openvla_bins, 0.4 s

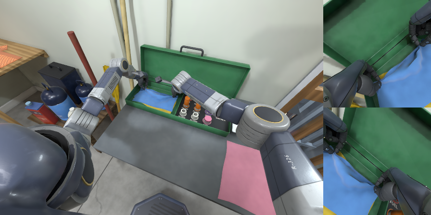R 70 -64 771, -10 62 78, 21 -75 63, 0, tips 16 49 121, 15 64 124, 6 45 63, -11 43 56, -22 42 51. L -104 -123 820, 9 68 73, -53 65 -54, 0, tips 14 -40 123, 16 -55 124, 6 -45 62, -11 -43 56, -22 -42 51. Base. Head 22 50. Camera 588, 0 -64 -77

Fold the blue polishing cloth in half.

129 128 127 128 128 128 0 128 128 128 128 128 128 128 128 128 128 128 128 128 128 128 128 128 128 128 129 129 0 128 128 128 128 128 128 128 128 128 128 128 128 128 128 128 128 128 128 128 128
